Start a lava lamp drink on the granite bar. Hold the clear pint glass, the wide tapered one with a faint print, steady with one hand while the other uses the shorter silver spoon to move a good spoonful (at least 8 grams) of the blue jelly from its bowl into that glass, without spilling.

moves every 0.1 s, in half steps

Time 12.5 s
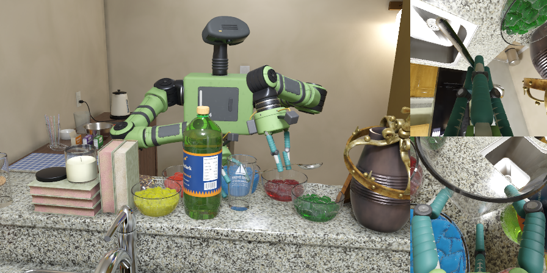C515 R526607504543557430460443429088e435586564 L553580474523591467568510573013e587548541

L532500506516538485500
L530500508517538486500
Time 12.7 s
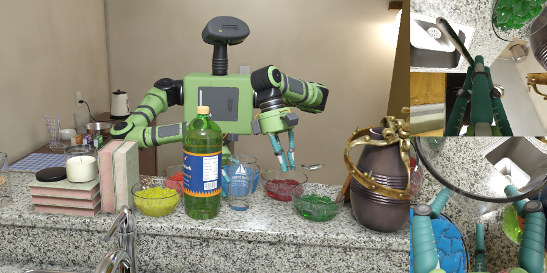C515 R526607504543557430460443428088e435586564 L557580474524592469579500562013e588547541

L532500509516538485500
L532502509517538483500
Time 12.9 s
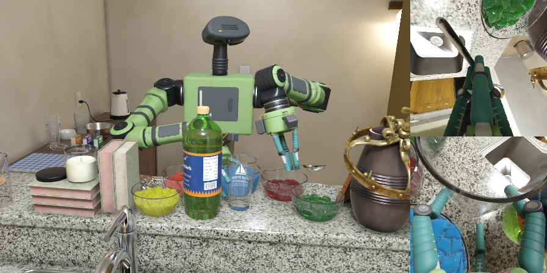C515 R526607504543557430460443429088e435586564 L560580475525592471585493551013e590547542

L531502511517538483500
L531502511517538483500
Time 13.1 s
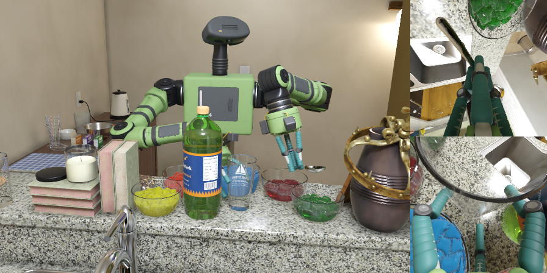C515 R526607504543557430460443429088e435586564 L563580476526593473591486540013e591547542

L531502511516538485500
L529502512516538485500e521486510
